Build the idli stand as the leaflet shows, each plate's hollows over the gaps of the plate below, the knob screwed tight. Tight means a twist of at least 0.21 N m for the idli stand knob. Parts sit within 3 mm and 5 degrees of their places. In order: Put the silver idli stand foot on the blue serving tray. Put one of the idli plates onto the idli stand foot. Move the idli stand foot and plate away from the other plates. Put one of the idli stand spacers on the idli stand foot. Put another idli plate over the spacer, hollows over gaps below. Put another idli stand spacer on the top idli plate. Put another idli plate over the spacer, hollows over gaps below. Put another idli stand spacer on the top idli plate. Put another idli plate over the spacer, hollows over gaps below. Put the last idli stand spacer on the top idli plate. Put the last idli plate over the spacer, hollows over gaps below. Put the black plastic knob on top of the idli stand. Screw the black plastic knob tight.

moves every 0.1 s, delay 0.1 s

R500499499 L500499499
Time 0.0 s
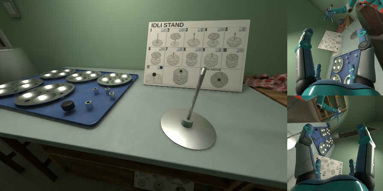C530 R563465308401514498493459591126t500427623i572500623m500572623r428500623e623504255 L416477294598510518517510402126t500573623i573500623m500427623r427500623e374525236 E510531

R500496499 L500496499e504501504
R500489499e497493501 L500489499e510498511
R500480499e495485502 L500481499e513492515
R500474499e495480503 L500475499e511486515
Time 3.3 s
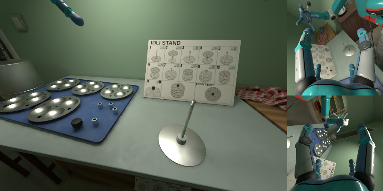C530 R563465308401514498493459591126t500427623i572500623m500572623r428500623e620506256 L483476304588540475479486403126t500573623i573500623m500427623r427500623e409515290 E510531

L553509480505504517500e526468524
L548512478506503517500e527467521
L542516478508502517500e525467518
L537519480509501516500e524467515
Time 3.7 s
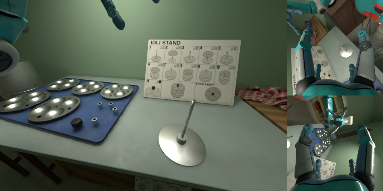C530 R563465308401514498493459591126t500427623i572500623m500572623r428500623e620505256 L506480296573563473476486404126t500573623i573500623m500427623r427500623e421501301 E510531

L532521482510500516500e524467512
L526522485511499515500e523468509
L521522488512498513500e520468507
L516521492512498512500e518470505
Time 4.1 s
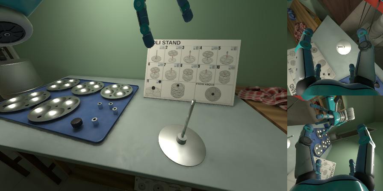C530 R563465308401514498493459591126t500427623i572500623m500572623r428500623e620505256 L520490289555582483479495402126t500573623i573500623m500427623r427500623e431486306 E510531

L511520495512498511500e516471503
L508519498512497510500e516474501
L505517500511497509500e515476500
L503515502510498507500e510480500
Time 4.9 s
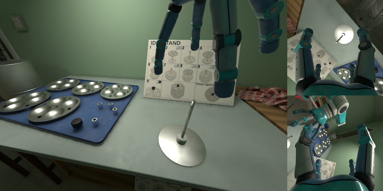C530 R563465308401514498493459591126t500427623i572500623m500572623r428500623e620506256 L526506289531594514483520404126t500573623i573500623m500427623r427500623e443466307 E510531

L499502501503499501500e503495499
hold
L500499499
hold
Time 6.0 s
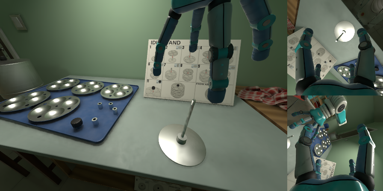C530 R563465308401514498493459591126t500427623i572500623m500572623r428500623e620505256 L526508290529594519484524404126t500573623i573500623m500427623r427500623e444463307 E510531

hold
hold
R504500498496503498500t500507500i494500500m500494500r506500500 L500500499t500493500i493500500m500507500r507500500
R509501498491506495500t500512500i488500500m500488500r512500500 L500501499t500488500i488500500m500512500r512500500
R509504498489508494500t500511500i489500500m500489500r511500500 L500502499t500489500i489500500m500511500r511500500
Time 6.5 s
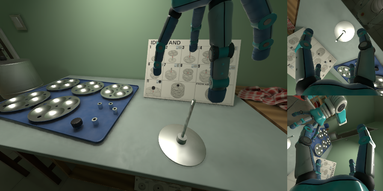C530 R564465308401515500494461592126t500429623i571500624m500571624r429500624e621505255 L526508290529594519484524404126t500571623i571500623m500429623r429500623e445463307 E510531

R507507498489508494500t500509499i490500499m500490499r510500499 L499502499t500491500i489500500m500511500r511500500
R504510498489507494500t500506500i490500500m500490500r510500500 L499502499t500494500i489500500m500511500r511500500
R503511498489507494500t500505500i490500500m500490500r510500500 L500503499t500495500i489500500m500511500r511500500
R502511498490508494500t500505500i495500500m500495500r505500500 L500503499t500495500i489500500m500511500r511500500
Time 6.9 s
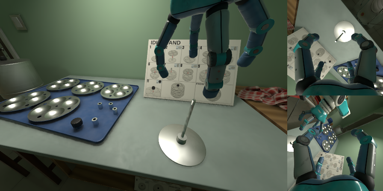C530 R567469308403524507502478597100t500443623i556500623m500556623r444500623e626503251 L526509290529594519484524404100t500557624i556500624m500444624r444500624e444464307 E510531

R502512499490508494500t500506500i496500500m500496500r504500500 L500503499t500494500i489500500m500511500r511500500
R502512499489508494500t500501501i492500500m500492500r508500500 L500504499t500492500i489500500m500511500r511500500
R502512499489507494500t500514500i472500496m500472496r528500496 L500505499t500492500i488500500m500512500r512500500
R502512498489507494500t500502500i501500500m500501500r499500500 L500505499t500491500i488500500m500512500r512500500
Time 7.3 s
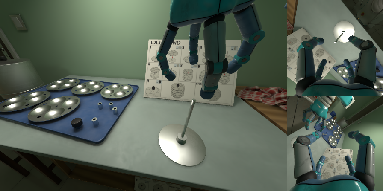C530 R568475308407535514512493599087t500448624i549500623m500549623r451500623e630502247 L526511290529594519484524404079t500550624i543500624m500457624r457500624e444465307 E510531

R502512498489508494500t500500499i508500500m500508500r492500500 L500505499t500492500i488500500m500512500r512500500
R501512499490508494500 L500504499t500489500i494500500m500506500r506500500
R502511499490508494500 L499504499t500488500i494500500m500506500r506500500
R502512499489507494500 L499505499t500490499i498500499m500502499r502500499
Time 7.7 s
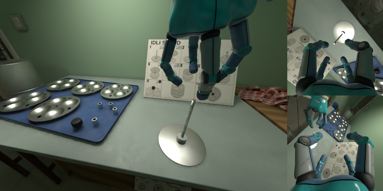C530 R569481308413545517523507597082t500451623i547500623m500547623r453500623e633500244 L526514290529594519484524404056t500539624i530500624m500470624r470500624e444467307 E510531

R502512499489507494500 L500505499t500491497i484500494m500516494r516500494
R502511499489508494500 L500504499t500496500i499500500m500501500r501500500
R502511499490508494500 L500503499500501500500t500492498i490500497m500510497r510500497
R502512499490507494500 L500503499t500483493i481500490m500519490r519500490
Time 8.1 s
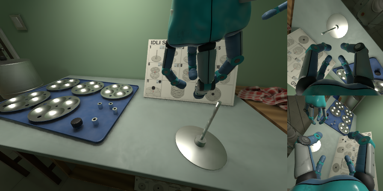C530 R570487308419556518535521591084t500451623i549500623m500549623r451500623e635497242 L526516290529594519484524404035t500527622i521500621m500479621r479500621e444468307 E510531

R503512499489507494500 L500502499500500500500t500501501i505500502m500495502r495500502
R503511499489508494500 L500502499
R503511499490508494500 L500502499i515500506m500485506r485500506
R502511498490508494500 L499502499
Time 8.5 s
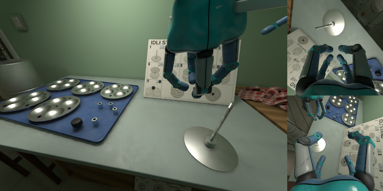C530 R571493308427566517547531582084t500451623i549500623m500549623r451500623e636494242 L526518290529594519483524404029t500523622i520500622m500480622r480500622e444469307 E510531

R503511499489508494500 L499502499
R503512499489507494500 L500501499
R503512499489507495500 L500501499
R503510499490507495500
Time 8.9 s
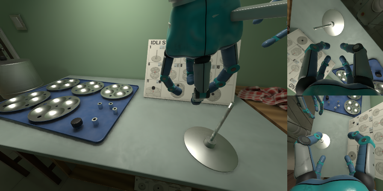C530 R573499307435575514559539571084t500451623i549500623m500549623r451500623e636491243 L526519290529594519483524404039t500526623i526500623m500474623r474500623e444470307 E510531

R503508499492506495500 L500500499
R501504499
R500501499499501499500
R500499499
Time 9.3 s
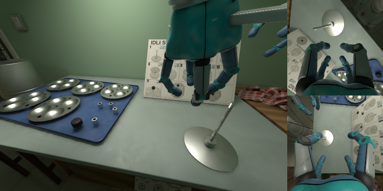C530 R574503307441580510567542561084t500451623i549500623m500549623r451500623e636490244 L526520290529594519483524404040t500526623i526500623m500474623r474500623e444470307 E510531

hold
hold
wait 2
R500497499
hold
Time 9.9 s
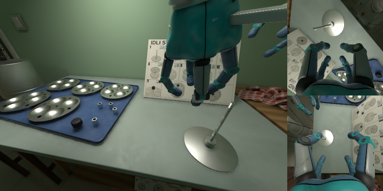C530 R574503307441580510567542561084t500451623i549500623m500549623r451500623e636490244 L526520290529594519483524404040t500526623i526500623m500474623r474500623e444470307 E510531

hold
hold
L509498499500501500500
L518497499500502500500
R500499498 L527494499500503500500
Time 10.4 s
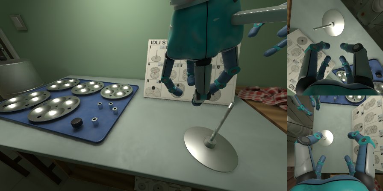C530 R574502307441580510567542561084t500451623i549500623m500549623r451500623e636489244 L528520290529594518483524404040t500526623i526500623m500474623r474500623e446470307 E510531

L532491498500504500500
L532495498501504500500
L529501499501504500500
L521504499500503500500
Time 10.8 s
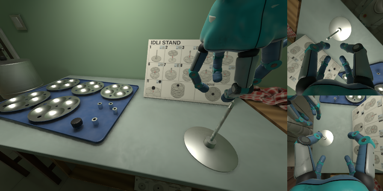C530 R574502307441580510567542561084t500451623i549500623m500549623r451500623e636489244 L540518290529594517478524406040t500526623i526500623m500474623r474500623e457469304 E510531

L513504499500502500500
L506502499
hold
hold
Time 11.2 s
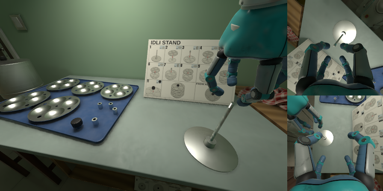C530 R574503307441580510567542561084t500451623i549500623m500549623r451500623e636489244 L547520290529594516475524406040t500526623i526500623m500474623r474500623e463469302 E510531

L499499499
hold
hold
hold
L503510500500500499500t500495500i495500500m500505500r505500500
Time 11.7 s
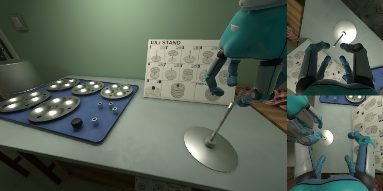C530 R574503307441580510567542561084t500451623i549500623m500549623r451500623e636489244 L547520290530594516475524406040t500526623i526500623m500474623r474500623e462469302 E510531

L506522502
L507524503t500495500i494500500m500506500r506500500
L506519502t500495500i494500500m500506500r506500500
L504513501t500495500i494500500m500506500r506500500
